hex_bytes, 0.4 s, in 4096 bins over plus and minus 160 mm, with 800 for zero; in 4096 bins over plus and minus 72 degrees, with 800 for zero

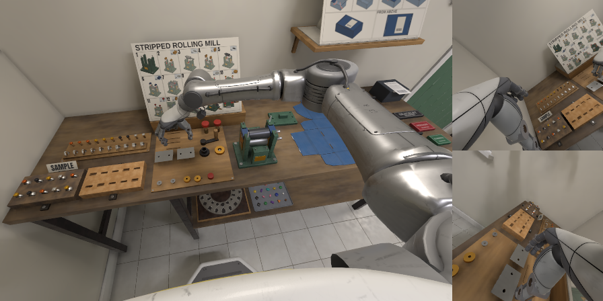R -183 496 447, 1 100 -1, -98 1 -18, 76, tips 11 4 134, 25 97 135, 7 97 135, -11 44 71. L -568 158 219, 0 100 0, 16 0 -99, 104, tips 9 10 133, 25 -112 135, 6 -113 135, -11 -113 131. Base. Head -9 51. Camera 602, 0 78 62, 100 0 0

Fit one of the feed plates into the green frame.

778B1BA2F8008008004328008008008008008008008008008008008007FC800802800800800000800800800800800800800800800800800800800800800800800
